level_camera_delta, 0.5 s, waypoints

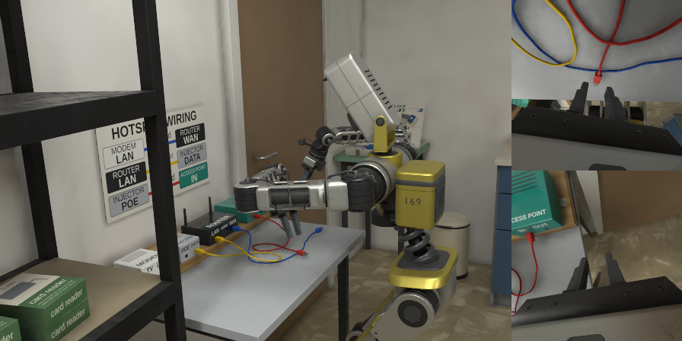R 165 526 1991, -39 89 23, 50 0 87, 31. L 96 604 1626, 25 92 -29, 75 0 66, 31. Base. Camera 1476, -1 23 97, 100 5 0

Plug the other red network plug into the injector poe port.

R500500500 L518550484500501499500 B500500500
